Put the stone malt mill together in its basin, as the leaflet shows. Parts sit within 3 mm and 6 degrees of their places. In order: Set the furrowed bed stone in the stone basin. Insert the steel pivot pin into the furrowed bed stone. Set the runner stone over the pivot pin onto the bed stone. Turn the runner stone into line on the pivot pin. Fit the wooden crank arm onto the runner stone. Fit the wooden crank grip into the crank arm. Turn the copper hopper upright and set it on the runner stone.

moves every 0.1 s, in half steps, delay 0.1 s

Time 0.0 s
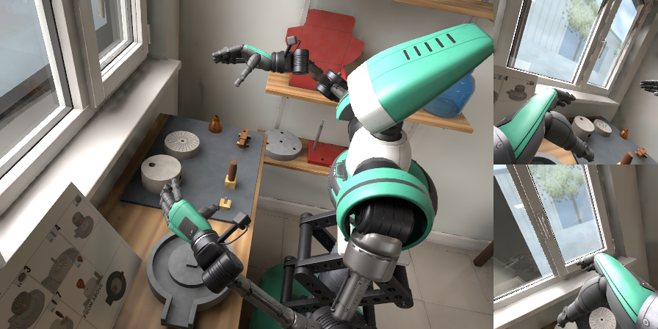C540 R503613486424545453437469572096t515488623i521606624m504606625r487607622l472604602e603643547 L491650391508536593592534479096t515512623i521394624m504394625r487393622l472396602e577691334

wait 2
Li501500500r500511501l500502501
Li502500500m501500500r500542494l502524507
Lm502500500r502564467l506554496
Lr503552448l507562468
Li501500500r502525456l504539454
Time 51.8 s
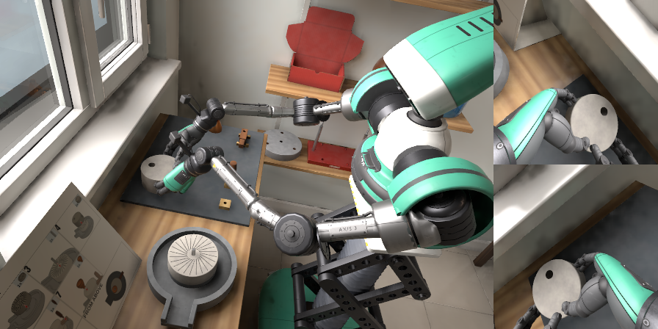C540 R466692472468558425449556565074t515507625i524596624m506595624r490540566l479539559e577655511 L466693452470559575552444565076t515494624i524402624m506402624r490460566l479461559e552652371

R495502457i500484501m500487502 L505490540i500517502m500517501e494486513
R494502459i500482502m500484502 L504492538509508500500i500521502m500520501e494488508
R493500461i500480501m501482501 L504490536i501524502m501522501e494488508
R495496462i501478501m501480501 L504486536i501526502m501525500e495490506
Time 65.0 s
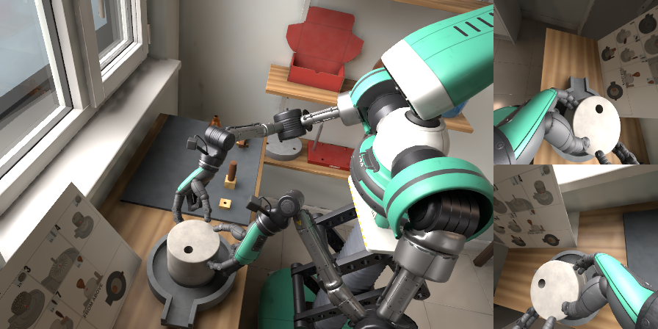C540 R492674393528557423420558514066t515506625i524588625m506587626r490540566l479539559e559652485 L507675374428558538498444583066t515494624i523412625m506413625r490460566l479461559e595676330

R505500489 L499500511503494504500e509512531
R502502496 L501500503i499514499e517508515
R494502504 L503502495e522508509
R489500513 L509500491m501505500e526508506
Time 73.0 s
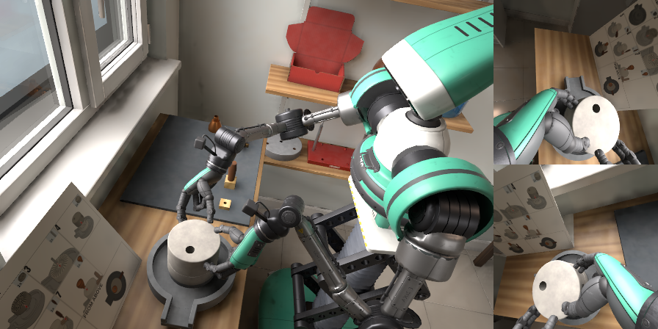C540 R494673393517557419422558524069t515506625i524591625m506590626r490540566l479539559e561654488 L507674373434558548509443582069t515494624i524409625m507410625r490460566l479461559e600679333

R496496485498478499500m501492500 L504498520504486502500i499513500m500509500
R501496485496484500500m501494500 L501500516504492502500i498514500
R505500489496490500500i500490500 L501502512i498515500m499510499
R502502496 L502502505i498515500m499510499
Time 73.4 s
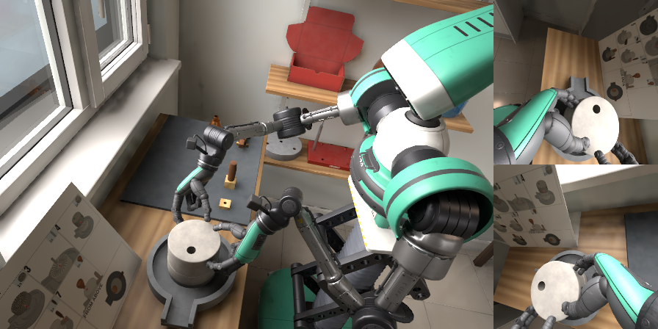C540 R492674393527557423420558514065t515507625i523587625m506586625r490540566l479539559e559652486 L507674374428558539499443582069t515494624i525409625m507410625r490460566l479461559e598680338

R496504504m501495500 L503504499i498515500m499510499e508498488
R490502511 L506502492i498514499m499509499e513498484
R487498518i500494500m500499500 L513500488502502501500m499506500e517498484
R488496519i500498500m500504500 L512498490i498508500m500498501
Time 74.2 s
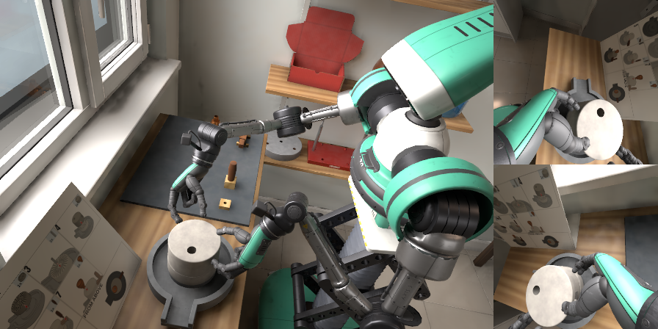C540 R489674396529556422419558511063t515507625i523582625m507586625r490540566l479539559e558651486 L510675372428557540500442582060t515493624i522422626m506415625r490460566l479461559e602679334

hold
Ri500501500
L500502500
hold
hold
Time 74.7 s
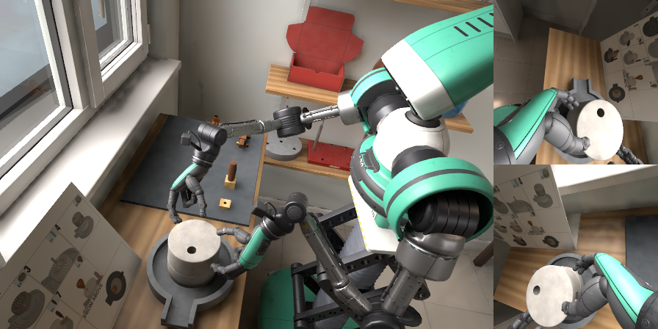C540 R489674396529556422419558511065t515507625i523587625m507587625r490540566l479539559e558651486 L510675372428557540500442582065t515493624i523414626m506413625r490460566l479461559e602679334

hold
R497484505t500505500i500495500m500495500 L504488497
R495468515 L505476494
R496458538505498503500 L507462490500502500500
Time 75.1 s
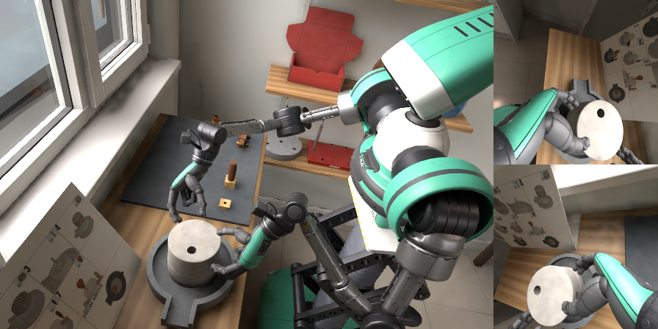C540 R488672397529556422419558511061t515509625i523584625m507584625r490540566l479539559e558651486 L510674371428557540500442582065t515493624i523414626m506413625r490460566l479461559e602679334

R505464563511496505500t500503500 L507452490497504501500
R518482585514496507500t500509499i500495500m499495499r500501498l500501498e517484564 L498440495494514504500e465488489
R529500599518494509500t500501500i500499500m500499500r500501500l500501500 L486436502492524507500e457484483
R532510606520494510500 L476438508488530510500e456482480
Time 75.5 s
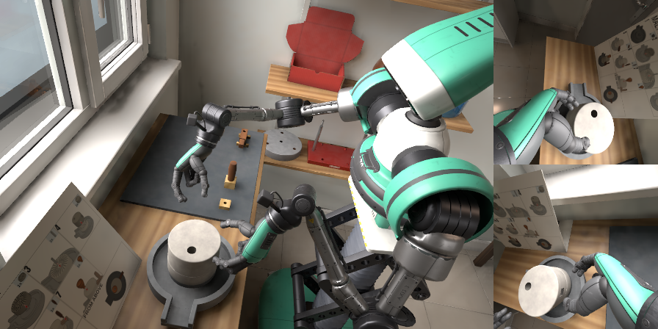C540 R490667411528563428417553514049t515515624i523580625m506580625r490540565l478539559e559648495 L510663370430557543506444583065t515493624i523414626m506413625r490460566l479461559e597678334

R534514606521492511500r500500501 L474446512487532512500e460482482
R535514605522492509500m500501500 L472454511487534512500
R535514605521492508500 L472466511487534512500
R535512605520492510500 L472474511487534512500
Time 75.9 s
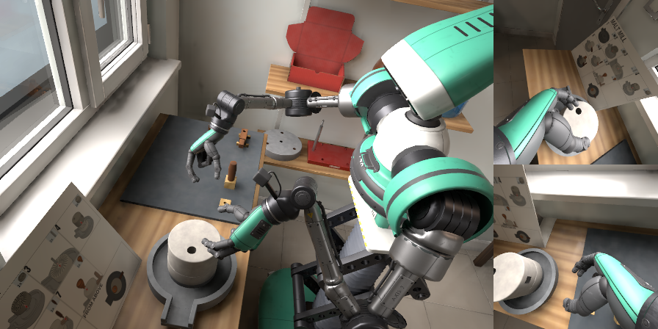C540 R496670430526574438413545517053t515513625i523581625m507581625r490541566l478540559e568646511 L505654372436556553527452583065t515493624i523414626m506413625r490460566l479461559e589675330

R534512606521494511500 L472480511488534510500i500499500
R532512606521494511500 L472484511488534510500
R533514604521492508500 L471486513487534512500
R535514605521492508500 L472490511487534512500
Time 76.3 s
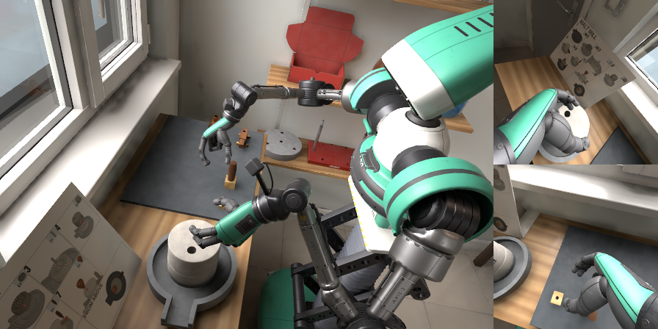C540 R504673455522585452408535519054t515513625i523581625m507581625r490541566l478540559e581642524 L499649375448557563552463577065t515494624i523413626m506413625r490460566l479461559e586672326

R535514605520494510500 L472492511487534512500
R535512605521494511500 L471494513487534512500e491482478
R535512605521494511500 L473496513487532512500
R533512604520494510500 L471498513488532510500
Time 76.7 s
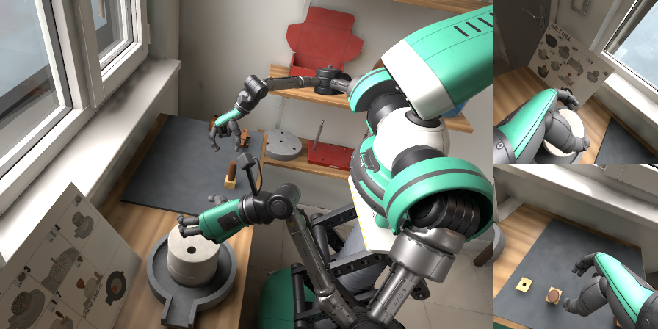C540 R511676477517592466405525520054t515513625i523581625m507581625r490541566l478540559e595634535 L494648378460560569572474564065t515494624i523413626m506413625r490460566l479461559e584668322

R533514604520494510500 L471502513488534510500
R535514605521494511500 L471506513487534512500
R535514605521494511500 L471512513487534512500
R535514605521494508500 L471516513487532512500
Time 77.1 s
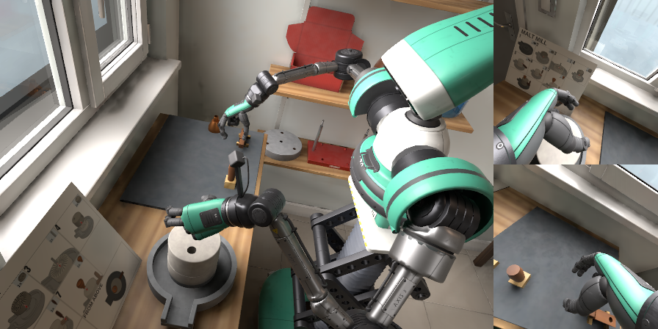C540 R517680499511597480403514518054t515513625i523581625m507581625r490541566l478540559e610618542 L488649381473564572587485546065t515494624i523413626m506413625r490460566l479461559e581665320

R536514603521494508500 L471522513487532512500
R536514603520494510500e544428493 L470532514488534510500
R534514602520494510500 L472540515488532510500
R528510588518494509500 L478538513489528508500
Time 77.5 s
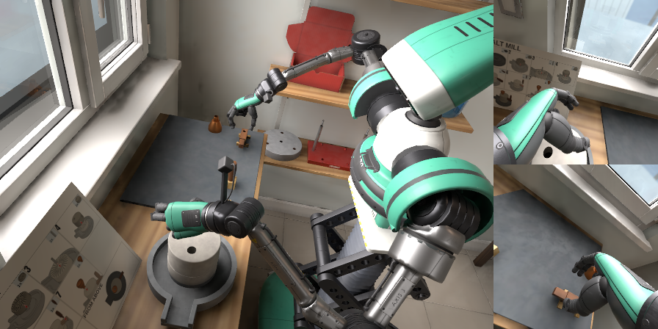C540 R524683521505600495401505515054t515513625i523581625m507581625r490541566l478540559e620601542 L483655384486568572597495524065t515494624i523413626m506413625r490460566l479461559e579663318

R522510564514496507500 L484530510492520507500
R512504535 L491516504496512504500
L497508501499504502500
R502500501
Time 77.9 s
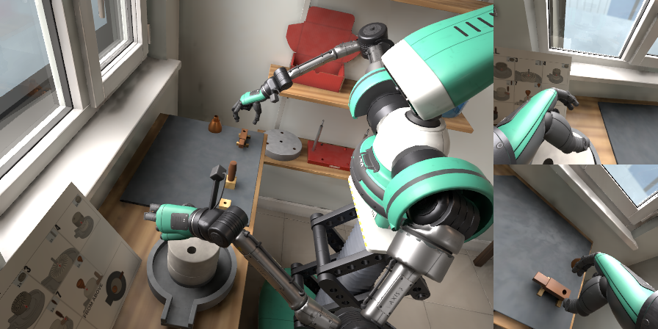C540 R528685533500600503401500513054t515513625i523581625m507581625r490541566l478540559e625594540 L480660386492571570599500512065t515494624i523413626m506413625r490460566l479461559e577662319

L500500500
R500506500t500503500i500497500m500497500
R500534500t500505500i500495500m500495500
R499564502
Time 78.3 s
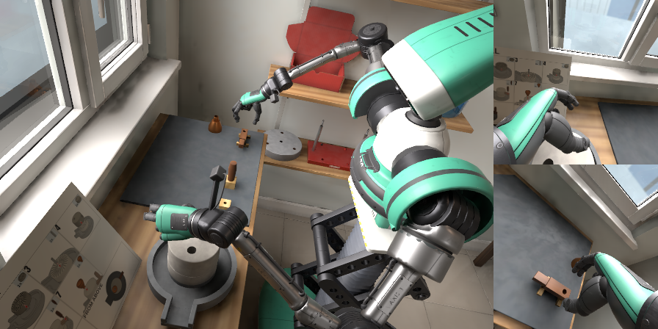C540 R528686533500600503401500513051t515514625i523579625m507580625r490541566l478540559e625594540 L480660386492571570599500512065t515494624i523413626m506413625r490460566l479461559e577662319

R499574502t500505500i500495500m500495500
R501564503t500504500i500495500m500495500
R502546501t500504500i500495500m500495500
R500528500t500504500i500495500m500495500
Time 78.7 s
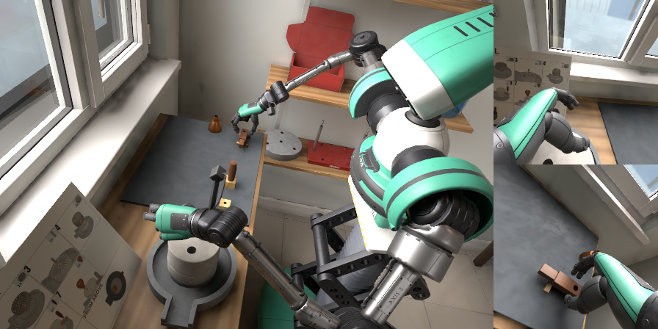C540 R528698533501600502401500513040t515519625i523574625m507574625r490541566l478540559e621602542 L480660386492571570599500512065t515494624i523413626m506413625r490460566l479461559e577662319

R500514500t500505500i500495500m500495500
R500504500t500505500i500495500m500495500
Rt500505500i500495500m500495500
Rt500505500i500495500m500495500
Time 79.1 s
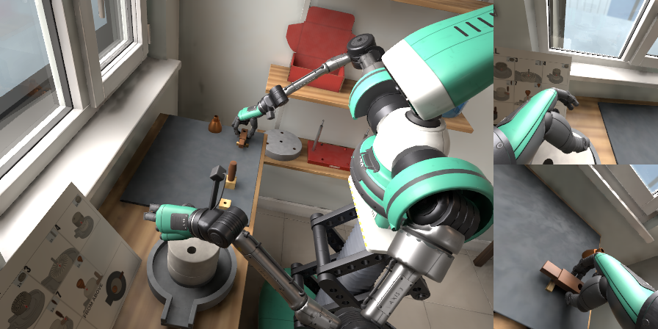C540 R528702533500600503401500513028t515525625i523567625m506567625r490541566l478540559e620605542 L480660386492571570599500512065t515494624i523413626m506413625r490460566l479461559e577662319

Rt499505500i500495500m500495500
Rt500501500i500499500m499500500
Rt501511497i499496498m500496498r500500499l501500499
Rt502521493i499492497m499492496r500500497l501500497
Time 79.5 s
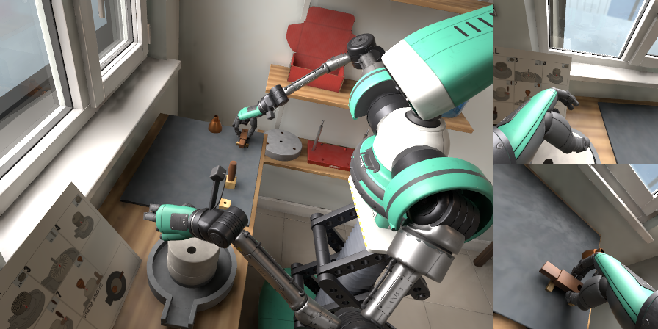C540 R528702533500600503401500513024t515526625i524565626m506565626r490541566l478540559e620605542 L480660386492571570599500512065t515494624i523413626m506413625r490460566l479461559e577662319

Rt503527490i498487496m500488495
Rt502525491r500500497
Ri498486496m500487495r500500497l501500498
Rl501500498
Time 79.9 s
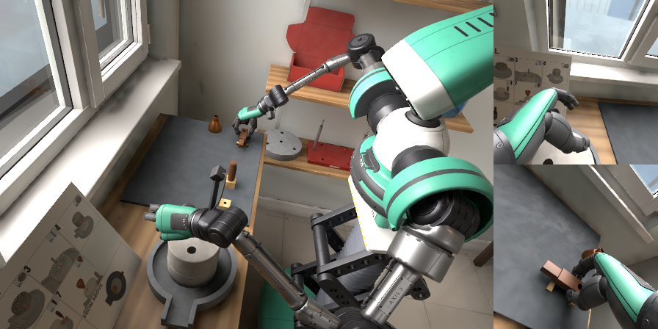C540 R528702533500600503401500513021t516529624i523565625m507564625r490541563l479540556e620605542 L480660386492571570599500512065t515494624i523413626m506413625r490460566l479461559e577662319

Rr500500497l500500498
Rl500500498
R500498500r500501497l500500498
R500490500
R500478500r500501498l500501498
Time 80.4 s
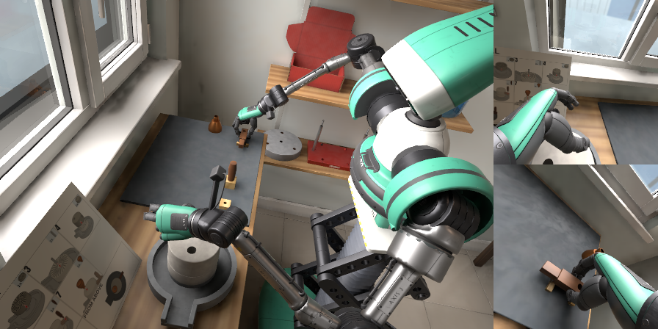C540 R528702533500600503401500513021t516529624i523564625m507564625r490541559l479540553e620605542 L480660386492571570599500512065t515494624i523413626m506413625r490460566l479461559e577662319

R500456496
R497438487r500501498
R490426462
R483428436l500501499
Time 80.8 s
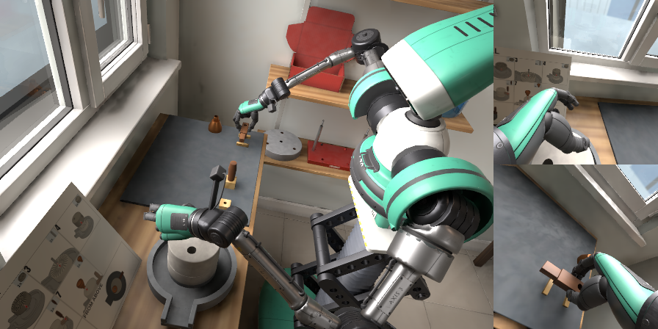C540 R527692531500600503401500514021t516529624i523564625m507564625r490542557l478541552e622600542 L480660386492571570599500512065t515494624i523413626m506413625r490460566l479461559e577662319

R478432418
R476436410
R474446404
R473456397
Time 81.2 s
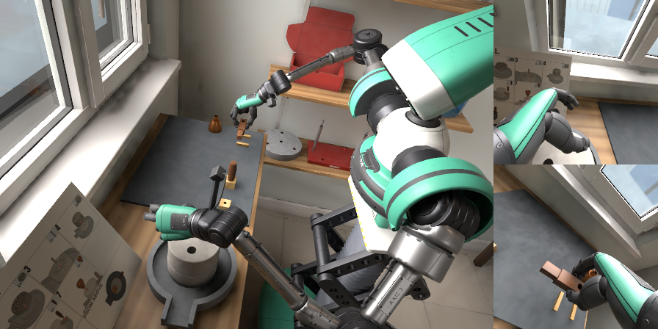C540 R523679514500600503401500513020t516529624i523564625m507564625r490542556l478542551e622600542 L480660386492571570599500512065t515494624i523413626m506413625r490460566l479461559e577662319

R472470394
R471478392500498500500
R470484391
R470486389e409602468
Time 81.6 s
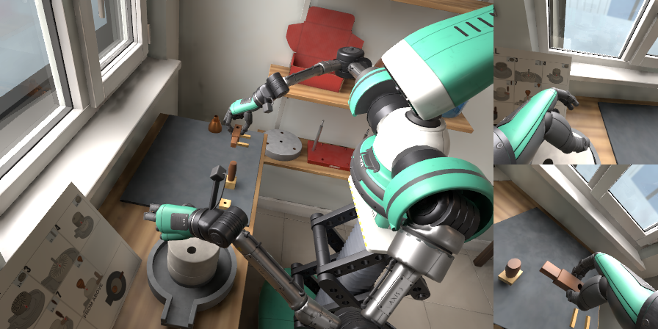C540 R517673493500600503401500513020t516529624i523564625m507564625r490542556l478542551e611616542 L480660386492571570599500512065t515494624i523413626m506413625r490460566l479461559e577662319

R470488389e403586456
R470488389e400578441
R470494389e404568432
R470500389
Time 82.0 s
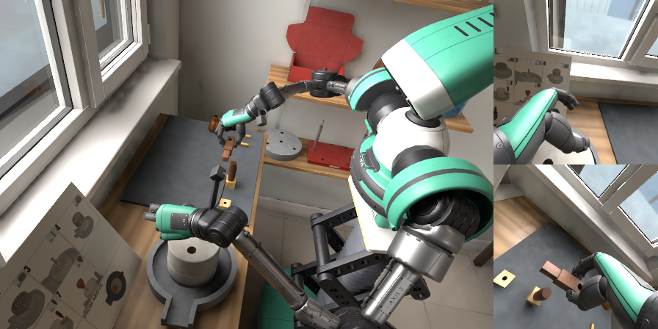C540 R512670473500600503401500512020t516529624i523564625m507564625r490542556l478542551e591636533 L480660386492571570599500512065t515494624i523413626m506413625r490460566l479461559e577662319

R472510390
R473520393
R472532394499498502500
R473540402
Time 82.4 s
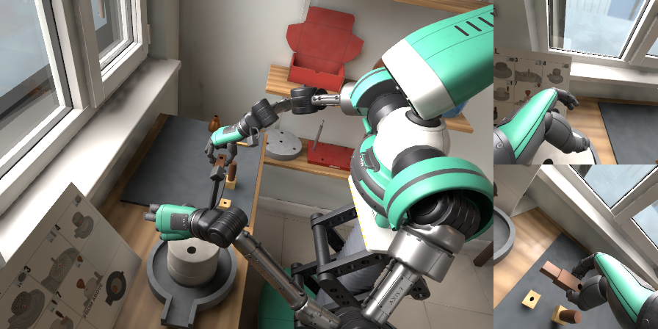C540 R505673448501600503401500512020t516529624i523564625m507564625r490542556l478542551e574646517 L480660386492571570599500512065t515494624i523413626m506413625r490460566l479461559e577662319

R478540418e464520437
R486532439e474512454
R493518470
R498506490
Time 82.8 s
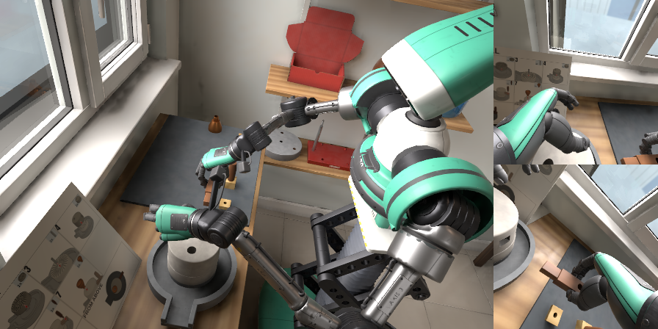C540 R501680432500600503401500512020t516529624i523564625m507564625r490542556l478542551e566650503 L480660385492571570599500512065t515494624i523413626m506413625r490460566l479461559e577662319

hold
hold
R498500477497500501500
R495500451
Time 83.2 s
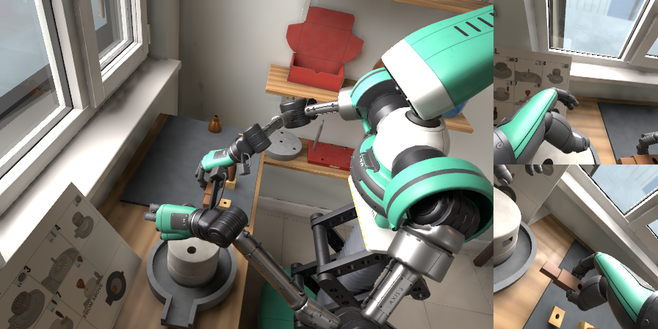C540 R501680432500600503401499512020t516529624i523564625m507564625r490542556l478542551e565651502 L480660386492571570599500512065t515494624i523413626m506413625r490460566l479461559e577662319

R493500434498500504500
R494500437498500504500
R496500449
R499500466
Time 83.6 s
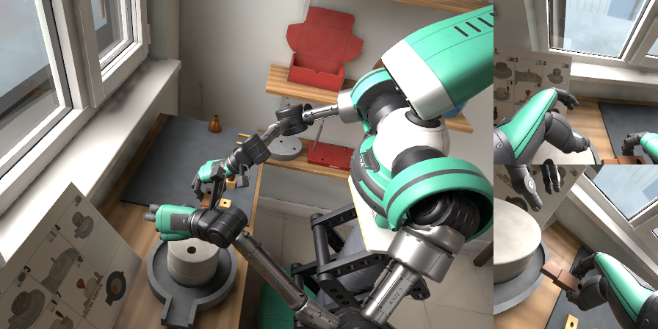C540 R499681419498600501401498512020t516529624i523564625m507564625r490542556l478542551e562652493 L480660385492571570599500512065t515494624i523413626m506413625r490460566l479461559e577662319

R500500482
R501500494499500502500
R500498500
hold
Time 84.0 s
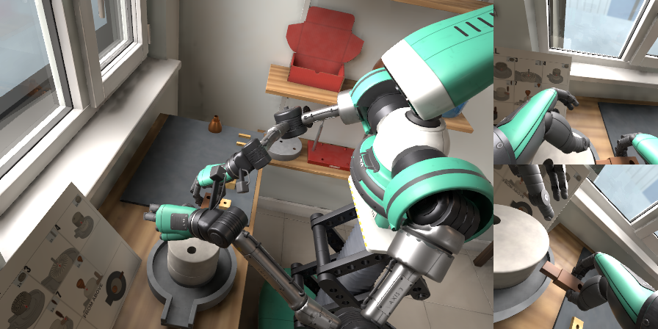C540 R499681416498600501401498512020t516529624i523564625m507564625r490542556l478542551e560653489 L480660386492571570599500512065t515494624i523413626m506413625r490460566l479461559e577662319

hold
R499500497
R500500496
R501498494497502501500
R501498494
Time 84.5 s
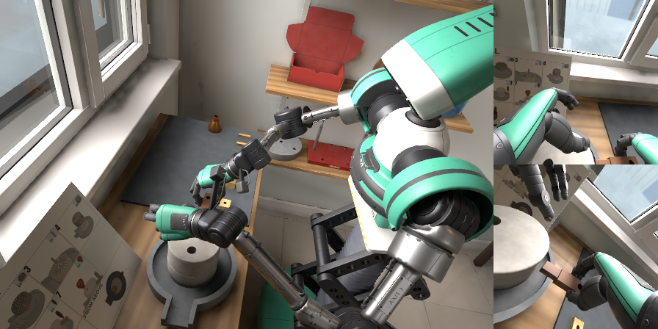C540 R499681415498600501401498512020t516529624i523564625m507564625r490542556l478542551e560653488 L480660386492571570599500512065t515494624i523413626m506413625r490460566l479461559e577662319

R499498493
R499500493
R499498493
R499498493
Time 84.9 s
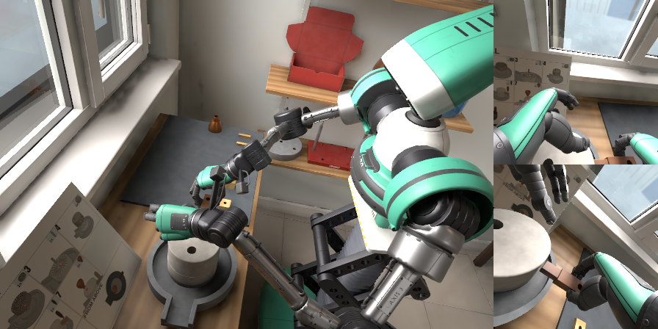C540 R499680414497600500401497513020t516529624i523564625m507564625r490542556l478542551e560653487 L480660386492571570599500512065t515494624i523413626m506413625r490460566l479461559e577662319

R499498493t503524492m498487495r499501500
R499500493
R500500491
R499498488
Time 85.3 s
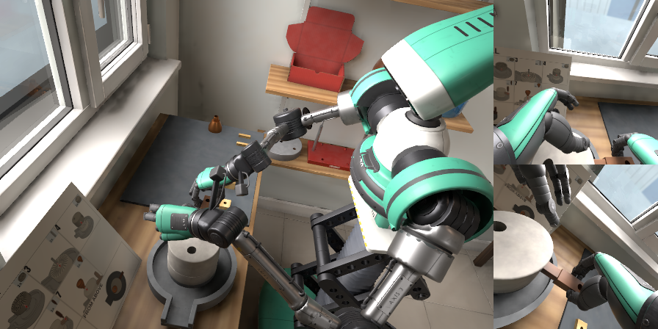C540 R499680413497600500401497513020t516528624i523564625m506564625r490543556l478542551e559653486 L480660386492571570599500512065t515494624i523413626m506413625r490460566l479461559e577662319

R499498488
R498498490e494492495
R498500490
R498498490
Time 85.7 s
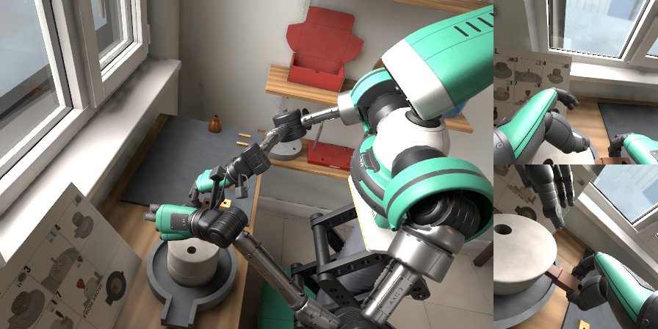C540 R499681410497600500401497512020t515528624i523564625m505563625r490543556l478542551e559652484 L480660386492571570599500512065t515494624i523413626m506413625r490460566l479461559e577662319

R499500488
R499498488
R499500488
R499500488
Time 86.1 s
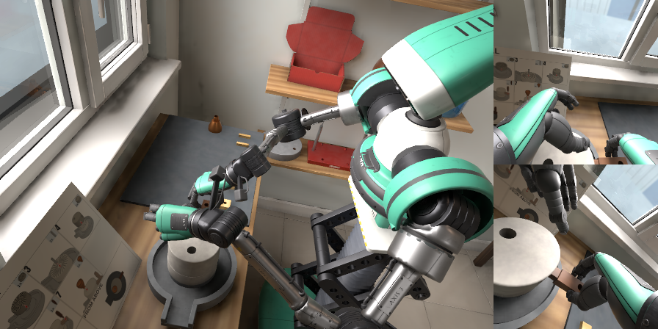C540 R498680408497600500401497513020t515528624i523564625m505563625r490543556l478542551e558652482 L480660386492571570599500512065t515494624i523413626m506413625r490460566l479461559e577662319

R499500488
R498498490
R498498490
R498498490
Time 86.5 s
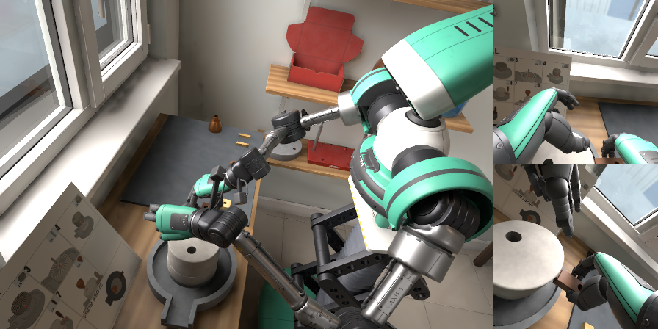C540 R498680406497600500401497513020t515528624i523564625m505563625r490543556l478542551e557652480 L480660386492571570599500512065t515494624i523413626m506413625r490460566l479461559e577662319

hold
hold
hold
R501500498
R500500496
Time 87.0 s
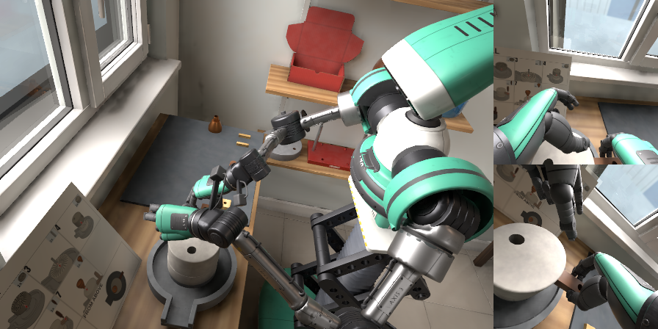C540 R498680404497600500401497512020t515528624i523564625m505563625r490543556l478542551e557651479 L480660386492571570599500512065t515494624i523413626m506413625r490460566l479461559e577662319

R501500494
hold
R500498496
hold
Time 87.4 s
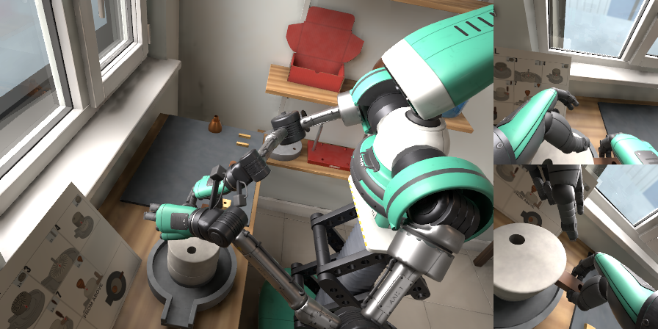C540 R498680404497600500401497513020t515528624i523564625m505563625r490543556l478542551e557651478 L480660386492571570599500512065t515494624i523413626m506413625r490460566l479461559e577662319

hold
R495498497500492500500
R488498496500486500500
R490498497500488500500
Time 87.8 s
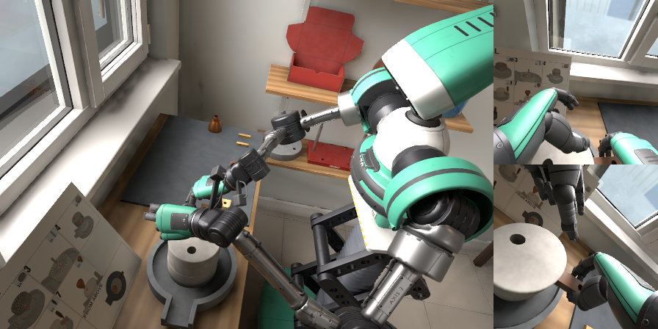C540 R497680404497600500400497509020t514528624i523563625m505563625r490543556l478542551e557651479 L480660386492571570599500512065t515494624i523413626m506413625r490460566l479461559e577662319

hold
R502498496499504502500
R506498496499508502500
hold
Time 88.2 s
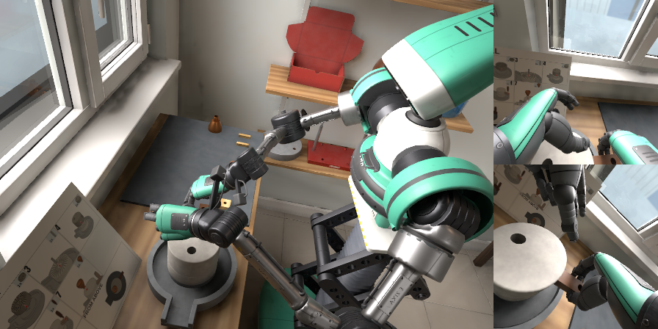C540 R497680404497600500400497508020t515528624i523563625m505563625r490543556l478542551e557651479 L480660386492571570599500512065t515494624i523413626m506413625r490460566l479461559e577662319

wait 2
Rt501513497i500494498m500494498
R502500496t499500500i500499500m500499500
Rt500499500i500501500m500501500
Rt500499500i500502500m500502500
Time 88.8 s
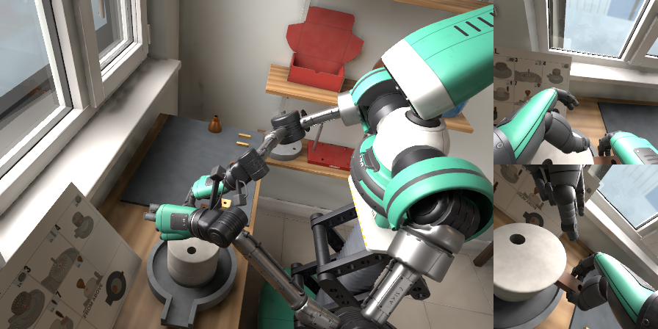C540 R497680404497600500401497510022t515527625i523564625m505563625r490543556l478542551e557651479 L480660386492571570599500512065t515494624i523413626m506413625r490460566l479461559e577662319

Rt501499500i500502500m500502500
Rt501498500i500503500m500503500
Rt501493500i500508500m500508500r500498503l500499503
Rt500488500i500513500m500513500r501497504
